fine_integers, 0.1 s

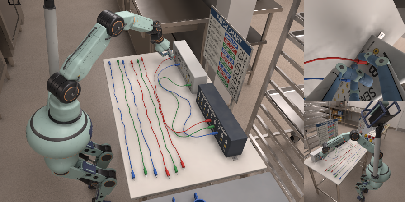R 589 339 54, 44 0 -90, 90 0 44, 28, tips 0 28 103, 17 9 147, -17 9 146. Base. Camera 131 -1050 1037, 18 71 -68, 97 -24 0
58950,33947,5364,19697,19767,4559,2836,0,2829,10251,1659,927,14657,-1677,944,14613,0,0,0

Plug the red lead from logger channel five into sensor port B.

58951,33947,5348,19756,19806,4504,2789,0,2819,10260,1689,904,14622,-1661,946,14617,6,1,1
